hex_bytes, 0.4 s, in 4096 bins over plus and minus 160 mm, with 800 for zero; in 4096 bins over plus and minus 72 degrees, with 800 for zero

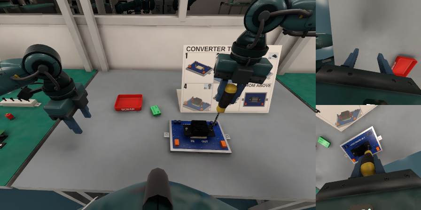R 203 246 295, 1 100 0, 96 -1 -28, 29. L -250 331 272, 1 100 0, 4 0 100, 56. Base. Head 0 43. Camera 1250, 0 68 73, 100 0 0

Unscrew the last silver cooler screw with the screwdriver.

7F87F37FF8047FE283FFF8008008008008008007D9800800800800800
